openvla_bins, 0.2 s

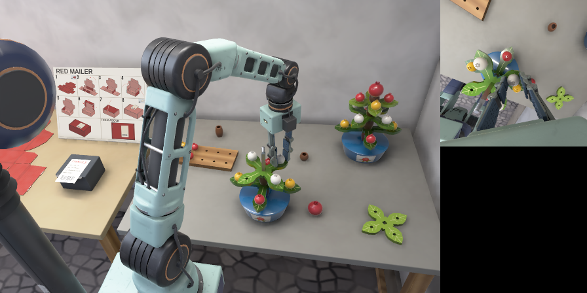R 178 30 1024, 11 76 65, 88 -38 30, 33. Base. Camera 890, -10 -76 -64

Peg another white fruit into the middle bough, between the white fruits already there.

128 128 128 128 128 128 69 128 128 128
